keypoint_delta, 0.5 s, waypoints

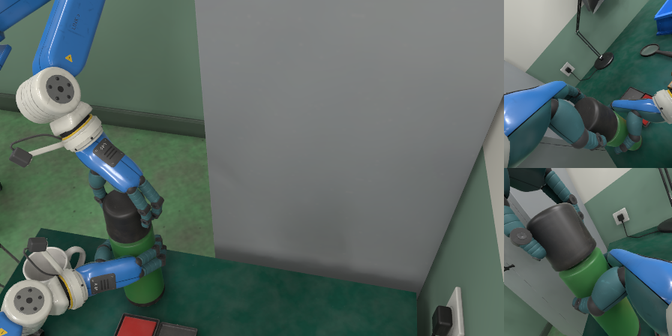R -206 773 588, 18 31 93, 98 1 -19, 50, tips 16 17 123, 21 82 124, 5 83 125. L -206 668 567, -1 100 0, -93 -1 38, 65, tips 15 -7 124, 22 -87 125, 4 -86 125. Camera 909, 0 71 71, 100 0 0

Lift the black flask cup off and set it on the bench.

R499500499516501497487499503t503549481i499471495m500477493 L501499499528501420473500581t504460491i499527496m501513498
